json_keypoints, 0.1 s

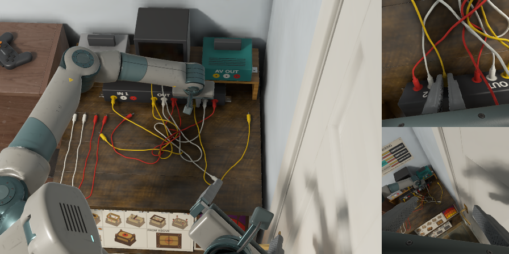R 305 -222 676, 66 30 -69, 5 -93 -36, 128. L 779 314 35, 26 20 -94, -62 78 0, 11. Base. Camera -41 -419 1527, 41 38 -83, 66 -75 -1
{"right": {"points": [225.1, -258.0, 759.0, 301.2, -153.4, 702.9, 308.1, -291.5, 650.1]}, "left": {"points": [747.5, 289.9, 148.6, 769.0, 326.5, 35.3, 788.3, 302.1, 35.4]}, "base": [0.0, 0.0, 0.000]}

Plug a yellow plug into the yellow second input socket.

{"right": {"points": [225.2, -257.7, 759.0, 301.4, -153.2, 702.9, 308.3, -291.3, 650.1]}, "left": {"points": [747.6, 290.3, 149.4, 764.4, 333.1, 36.2, 793.1, 297.0, 36.2]}}
